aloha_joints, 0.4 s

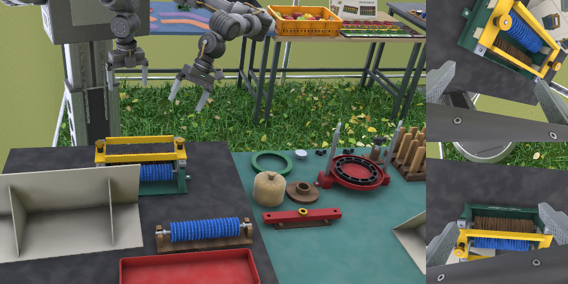R joints 110 -11 -107 123 -62 5 -138, 316 23 282, 0 0 -100, 0 100 0, 110. L joints 64 48 -64 122 -74 -9 -21, 459 177 253, 13 -49 -86, 0 -87 49, 110. Torso joints 872. Base. Camera 1657 -413 957, -72 43 -54, 47 88 7
[1.111, 0.832, -1.116, 2.135, -1.287, -0.149, -0.370, 1.00, 1.915, -0.185, -1.872, 2.153, -1.085, 0.091, -2.403, 1.00, 0.872, 0.000, 0.000, 0.000]

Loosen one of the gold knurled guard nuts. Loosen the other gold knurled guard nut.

[1.163, 0.800, -1.146, 2.141, -1.303, -0.151, -0.442, 1.00, 1.914, -0.186, -1.873, 2.152, -1.085, 0.090, -2.403, 1.00, 0.873, 0.000, 0.000, 0.000]
